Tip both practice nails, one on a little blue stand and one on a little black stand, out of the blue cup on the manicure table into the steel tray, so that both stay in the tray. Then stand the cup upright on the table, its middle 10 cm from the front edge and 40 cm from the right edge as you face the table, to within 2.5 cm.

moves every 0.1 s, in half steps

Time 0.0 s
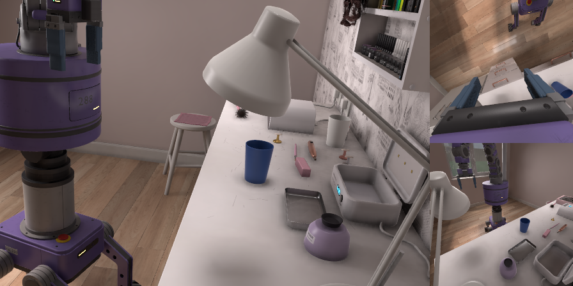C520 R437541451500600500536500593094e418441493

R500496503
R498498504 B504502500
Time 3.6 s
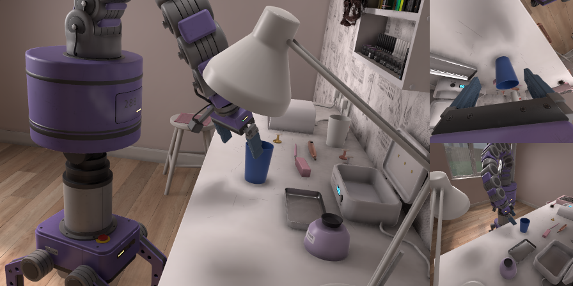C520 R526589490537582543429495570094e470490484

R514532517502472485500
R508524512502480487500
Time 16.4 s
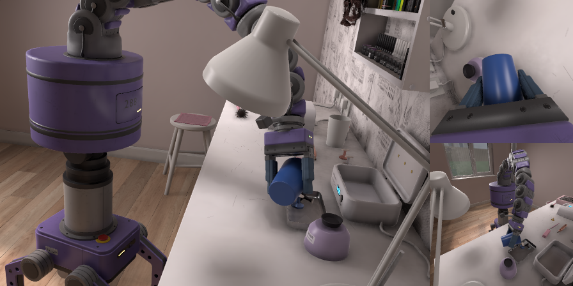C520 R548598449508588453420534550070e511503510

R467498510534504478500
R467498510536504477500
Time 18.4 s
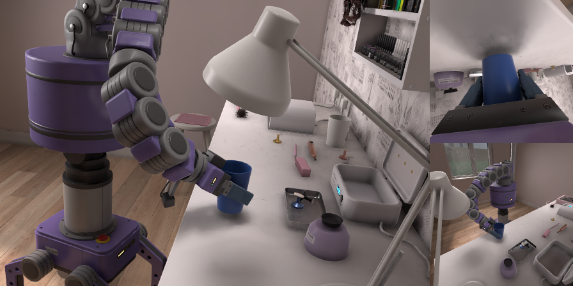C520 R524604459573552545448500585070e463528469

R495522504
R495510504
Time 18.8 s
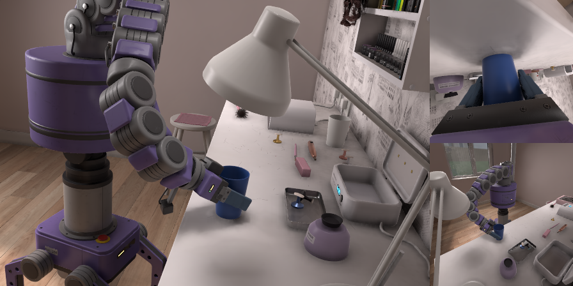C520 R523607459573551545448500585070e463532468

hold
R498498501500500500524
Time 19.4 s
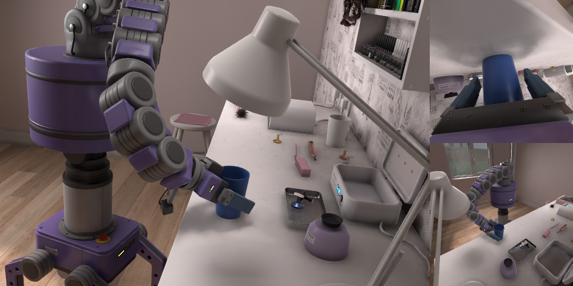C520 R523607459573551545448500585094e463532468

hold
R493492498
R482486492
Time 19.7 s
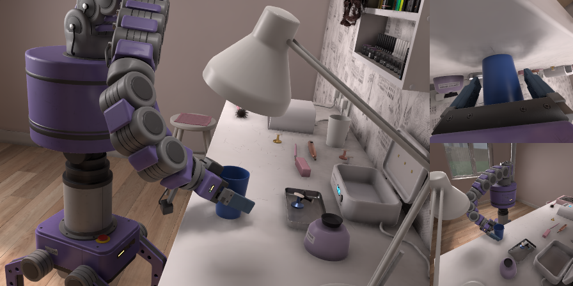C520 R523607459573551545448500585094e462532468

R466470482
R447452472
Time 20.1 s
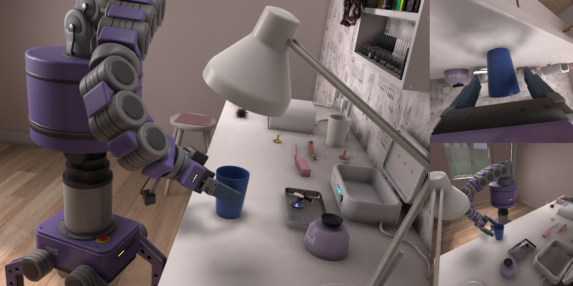C520 R513598453573551544448500586094e455526466

R451426474500500500500e448434468
R464440481e461448476
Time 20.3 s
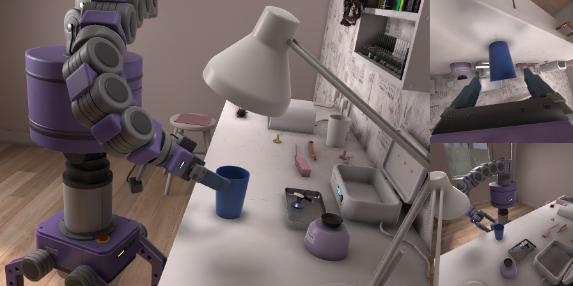C520 R507590449574551544448500586094e449519463

R482464492e477470486
R492484499e492490488
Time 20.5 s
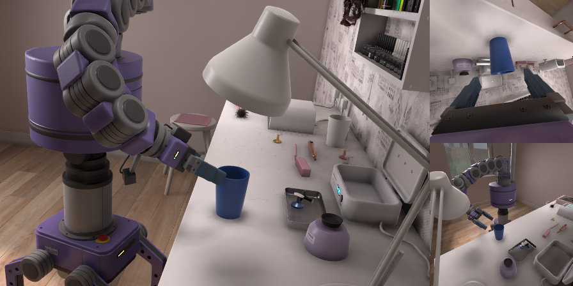C520 R505586448573552544448500586094e446514461

R497494503
hold
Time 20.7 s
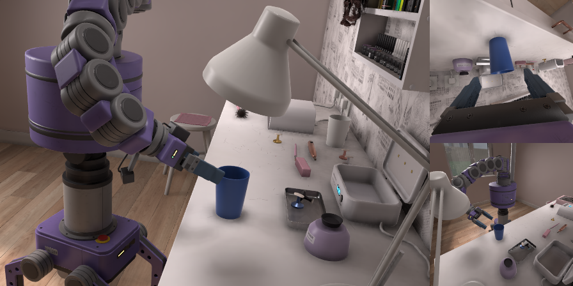C520 R505586448573551544448500586094e445514461

hold
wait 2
R502496506
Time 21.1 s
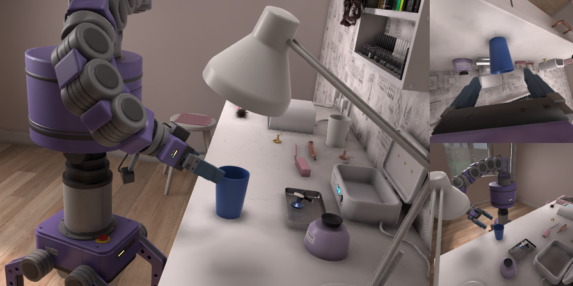C520 R505586448573551544448500586094e445514461

R502494506
hold
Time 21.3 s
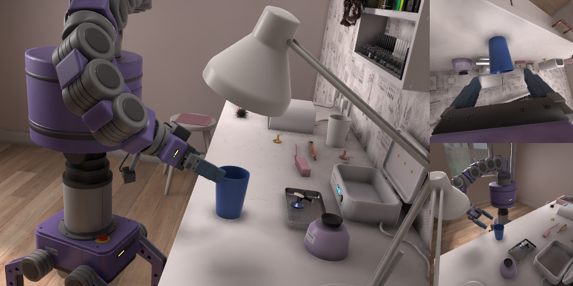C520 R505586449573551544448500585094e446514461

hold
hold
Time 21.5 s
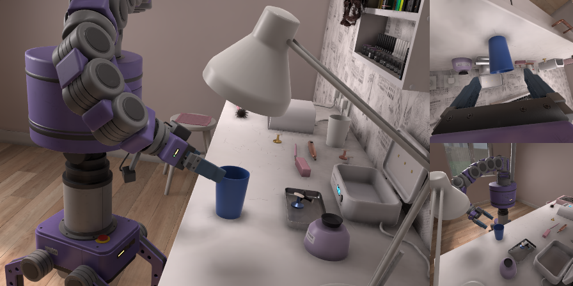C520 R505586448573551544448500586094e446514461

hold
hold
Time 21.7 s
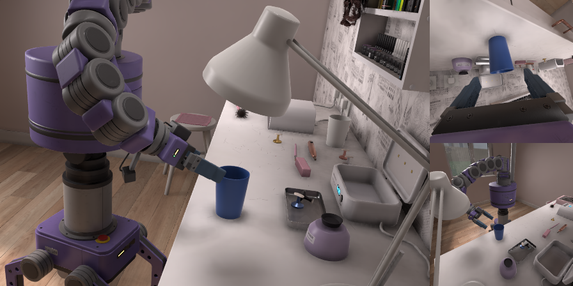C520 R505586448573551544448500586094e446514461

hold
hold
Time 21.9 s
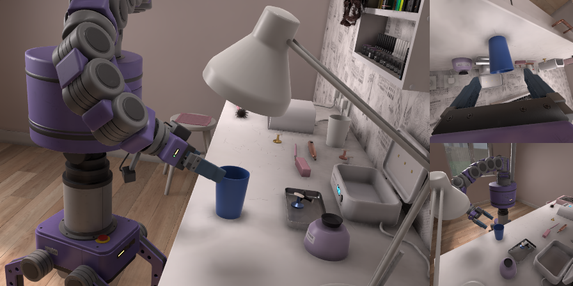C520 R505586448573551544448500586094e446514461

hold
hold
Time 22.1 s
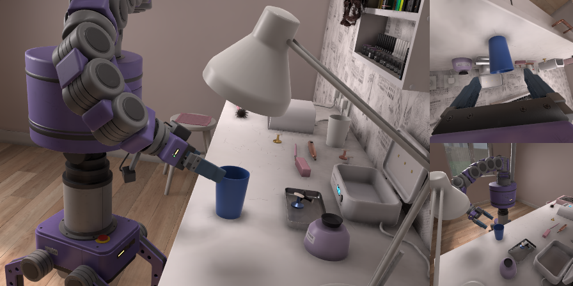C520 R505586448573551544448500586094e446514461

done
